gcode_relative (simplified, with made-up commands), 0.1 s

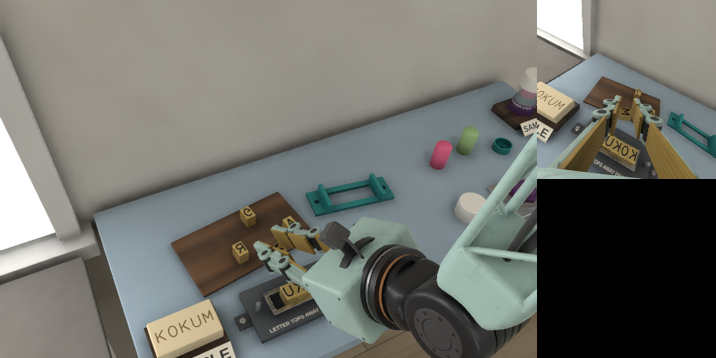R 714 450 102, 79 16 -59, 31 -94 15, 25. Camera 336 671 717, 60 -32 -73, -45 -89 3

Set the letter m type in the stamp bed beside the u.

G91 G1 X-2.4 Y1.5 Z0.0 A0.6 B0.6 C3.6 S15.4
